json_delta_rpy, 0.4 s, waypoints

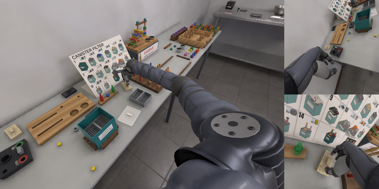R 708 -400 45, 0 0 -100, 98 -21 0, 28, tips 15 17 125, 15 76 126, 6 43 74, -10 40 66, -21 39 59. L 384 370 292, 0 0 -100, -85 52 0, 5, tips 15 -32 124, 16 -61 126, 6 -44 74, -10 -41 66, -22 -39 60. Base. Head -40 46. Camera 111 -52 619, 54 -45 -72, -64 -77 0

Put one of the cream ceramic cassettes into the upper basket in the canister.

{"right": {"position": {"x": 0.8, "y": 0.1, "z": -14.1}, "thumb": {"thumb_x": 0.1, "thumb_y": -0.2, "thumb_z": 0.0}, "index": {"index_x": -0.1, "index_y": 0.0, "index_z": 0.0}, "middle": {"middle_x": -0.2, "middle_y": 0.1, "middle_z": -0.9}, "ring": {"ring_x": 0.0, "ring_y": 0.0, "ring_z": 0.2}, "little": {"little_x": 0.7, "little_y": 0.1, "little_z": -0.7}}, "left": {"position": {"x": 1.0, "y": -0.6, "z": -0.5}, "rotation": {"roll": 0.0, "pitch": 0.2, "yaw": -0.8}, "thumb": {"thumb_x": 0.0, "thumb_y": 0.3, "thumb_z": 0.0}, "index": {"index_x": -0.9, "index_y": 0.7, "index_z": 0.0}, "middle": {"middle_x": 0.0, "middle_y": 0.0, "middle_z": 0.1}, "ring": {"ring_x": 0.0, "ring_y": 0.0, "ring_z": -0.8}, "little": {"little_x": 0.3, "little_y": -0.4, "little_z": -0.6}}, "base": {"forward": 0.0, "left": 0.0, "turn_left": -0.1}, "head": {"pan": 0.1, "tilt": -0.1}}
